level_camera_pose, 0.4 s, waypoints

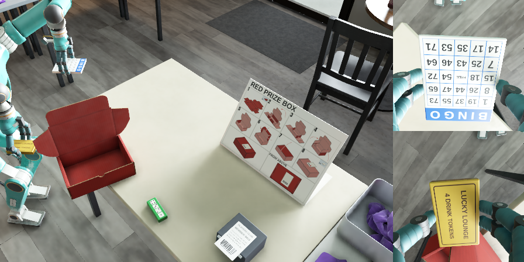R -603 952 849, 2 100 -1, 5 1 100, 52, tips 0 -37 145, 12 32 146, -12 32 146. L -545 926 1301, 0 100 1, 3 -1 100, 94, tips 0 58 146, 12 -53 147, -12 -52 147. Base. Camera 1913, 1 72 70, 100 -2 0
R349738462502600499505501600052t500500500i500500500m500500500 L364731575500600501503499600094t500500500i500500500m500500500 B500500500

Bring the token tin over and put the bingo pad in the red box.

R349738462502600499505501600037t500529491i500476493m500476493 L364731575500600501503499600079t500467498i500526499m500527498 B487462513
